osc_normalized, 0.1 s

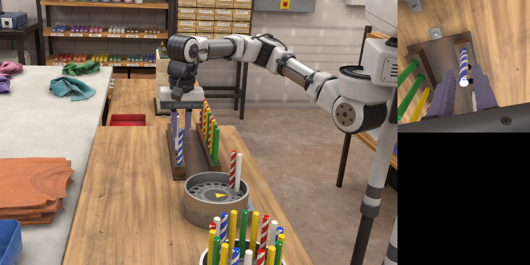R 695 75 132, 0 -1 -100, 95 31 0, 22. Base. Camera 463 1104 555, 16 -91 -37, -98 -19 4

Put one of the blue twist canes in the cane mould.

[0.000, 0.000, 0.000, 0.000, 0.000, 0.000, 0.99, 0.000, 0.000, 0.000]
